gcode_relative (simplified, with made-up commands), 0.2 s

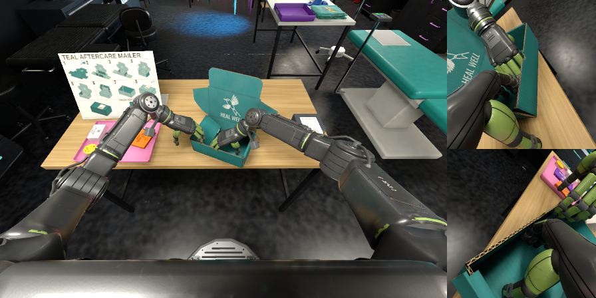R 513 -14 816, 1 0 -100, -5 100 0, 80, tips 15 -1 124, 20 95 125, 4 94 124, -12 95 122, -28 96 107. L 525 142 878, 1 -1 -100, -6 100 -1, 87, tips 15 4 124, 22 -100 125, 7 -97 127, -12 -98 122, -28 -98 106. Base. Head 0 54. Camera 95 0 1430, 58 0 -81, 0 -100 0

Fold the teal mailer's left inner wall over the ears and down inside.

T1 G91 G1 X0.0 Y0.0 Z0.0 A0.0 B0.0 C0.0 S79.0
T2 G91 G1 X-0.1 Y0.2 Z-2.9 A0.0 B0.0 C0.0 S69.8
T2 M100 (thumb) 0.2 -9.5 0.0
T2 M100 (index) -0.5 8.3 -0.6
T2 M100 (middle) -1.1 4.6 -0.1
T2 M100 (ring) 0.1 8.6 -0.1
T2 M100 (little) -0.2 -1.0 0.2
